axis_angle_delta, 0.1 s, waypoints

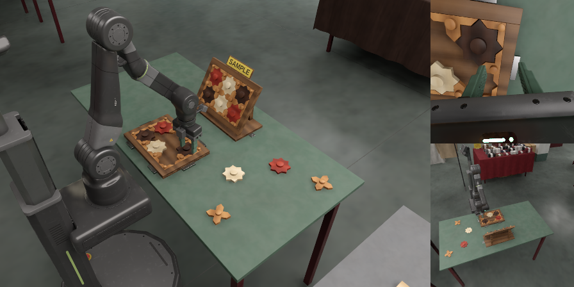R 398 -44 75, 0 1 -100, 22 -98 -1, 50. Base. Camera -176 -945 1061, 46 58 -67, 79 -62 0

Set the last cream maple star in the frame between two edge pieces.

position: 3.4 -6.5 -0.1; rotation: -0.35 -0.09 0.93 2.4
base: 0.0 0.0 0.0
